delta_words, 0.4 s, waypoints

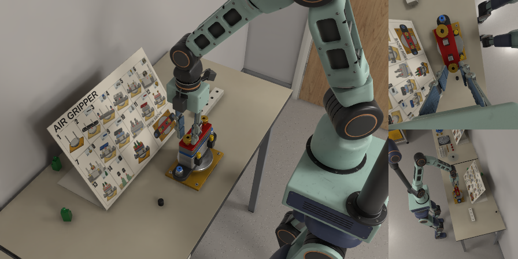R -6 866 820, 0 100 0, 87 0 -50, 33. Base. Camera 1054, 1 72 69, 100 -1 0

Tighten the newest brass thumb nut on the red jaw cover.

R right 0 ccw 54 B500500500
